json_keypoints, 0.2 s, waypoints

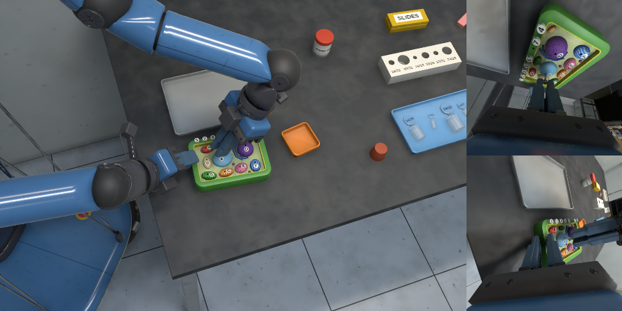R 441 170 37, 35 70 -63, 58 36 73, 16. L 501 205 69, -34 -36 -87, 73 -69 0, 9. Camera 651 -261 1004, -12 44 -89, 95 32 4
{"right": {"points": [398.9, 86.7, 112.3, 430.9, 163.7, 24.1, 452.0, 176.6, 50.4]}, "left": {"points": [542.4, 249.0, 173.3, 511.5, 195.5, 69.4, 490.6, 215.4, 69.4]}}

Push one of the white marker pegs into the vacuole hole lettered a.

{"right": {"points": [398.9, 87.5, 104.6, 429.2, 163.5, 15.2, 449.6, 176.0, 39.3]}, "left": {"points": [543.8, 249.9, 169.4, 512.7, 196.9, 65.4, 493.0, 215.5, 65.4]}}
